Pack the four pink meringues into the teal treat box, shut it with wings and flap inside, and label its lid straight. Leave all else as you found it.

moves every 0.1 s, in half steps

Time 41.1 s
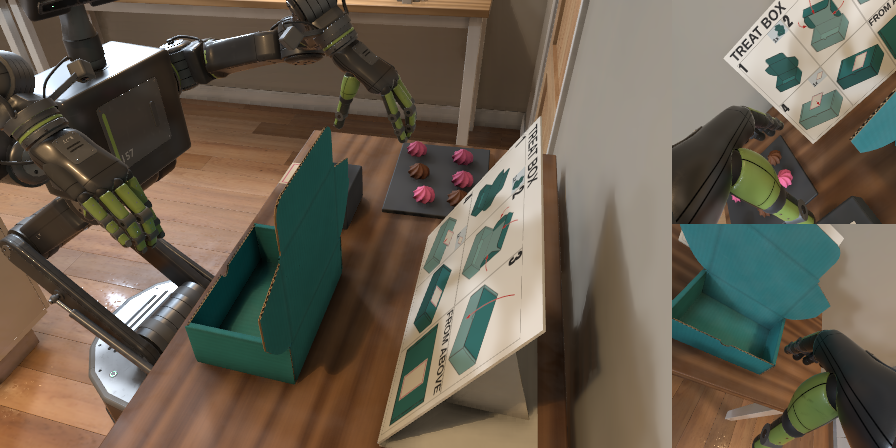C538 R418605388500600500590500455096t515488623i521606624m504606625r487607622l472604602e321570387 L506606446500600501410500544096t515512623i521394624m504394625r487393622l472396602e473593523

R499498502 L500498503
L503490512
L509480527
R499496504 L519468545
L525460557
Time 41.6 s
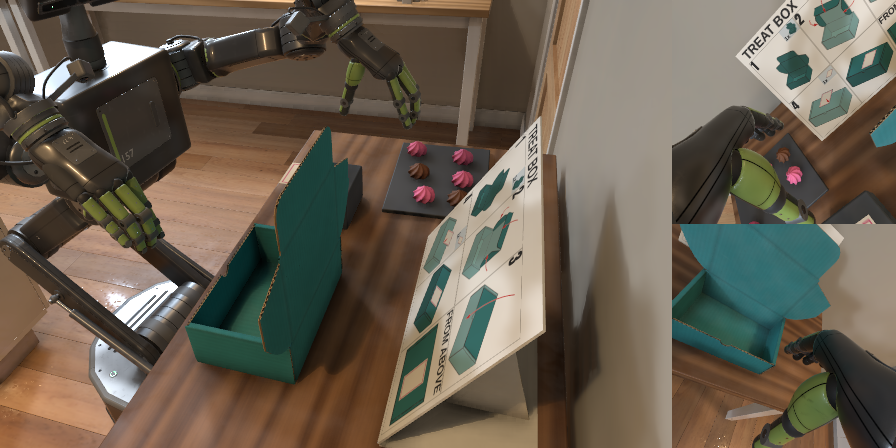C538 R418605388500600500590500455096t515488623i521606624m504606625r487607622l472604602e321571387 L509601452500600501410500544096t515512623i521394624m504394625r487393622l472396602e474592526

L523460553
L517468541
L509482524
hold
hold
hold
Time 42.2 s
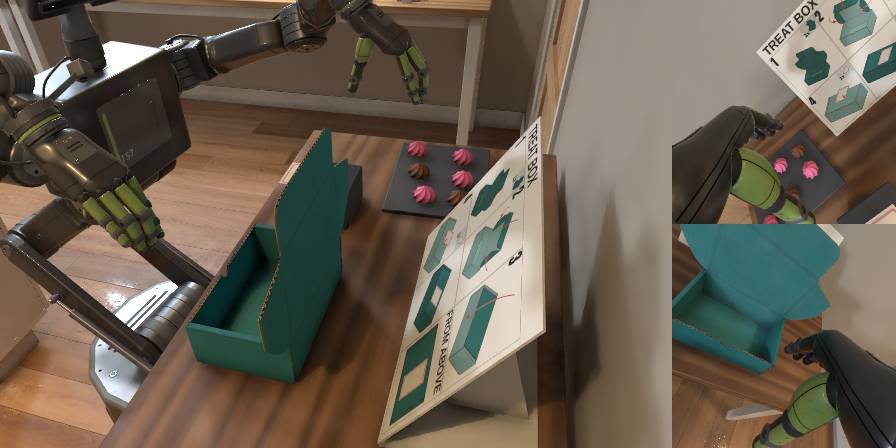C538 R418605388500600500590500455096t515488623i521606624m504606625r487607622l472604602e321571387 L512596459500600501410500544096t515512623i521394624m504394625r487393622l472396602e474589531

hold
hold
L499496504
hold
L499496504
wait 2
B500499500
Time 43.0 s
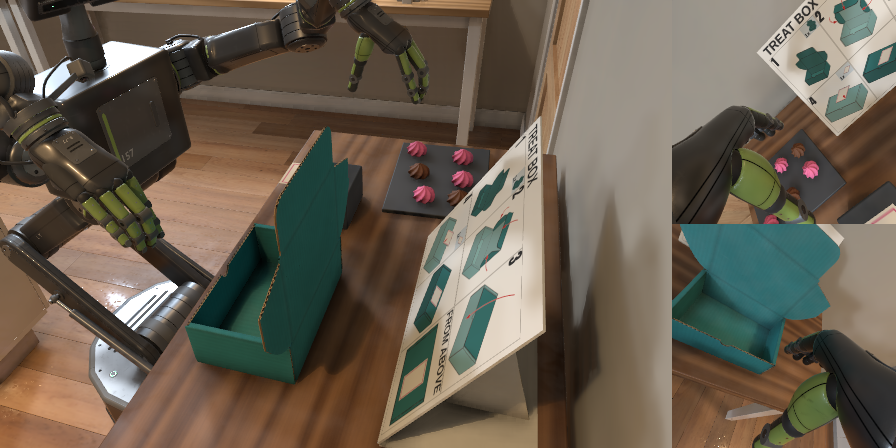C538 R418605388500600500590500455096t515488623i521606624m504606625r487607622l472604602e321571387 L512595459500600501410500544096t515512623i521394624m504394625r487393622l472396602e474589531

B503491500
B507478499
B511464499
B514454499
B515450498
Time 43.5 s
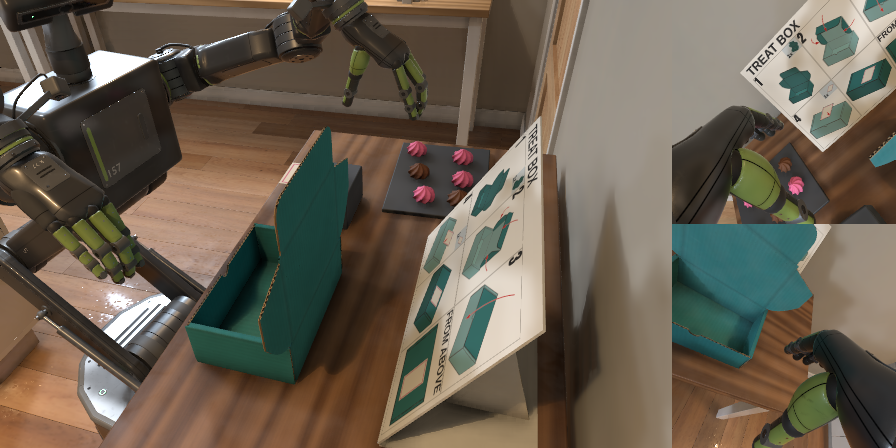C538 R415605370500600500589500455096t515488623i521606624m504606625r487607622l472604602e319571372 L509595441500600501410500544096t515512623i521394624m504394625r487393622l472396602e472589516

B514451498
B513458499
B510469499
B505483499
hold
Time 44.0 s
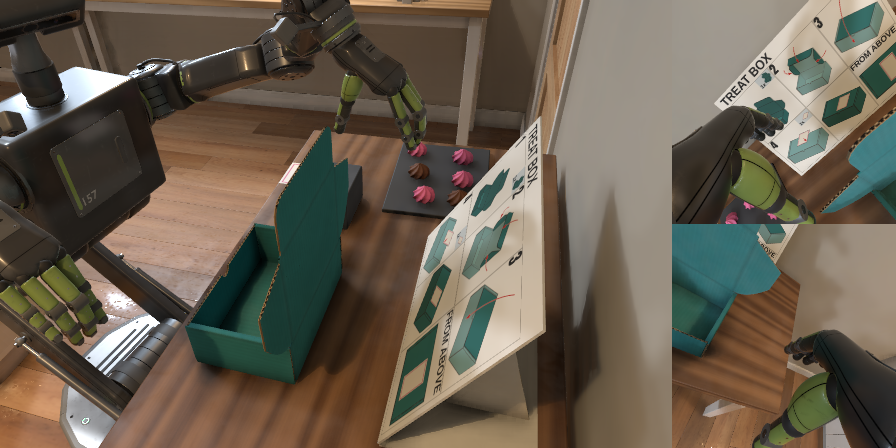C538 R411606352500600500589500455096t515488623i521606624m504606625r487607622l472604602e315570353 L506596423500600501411499545096t515512623i521394624m504394625r487393622l472396602e469589496

hold
hold
hold
hold
hold
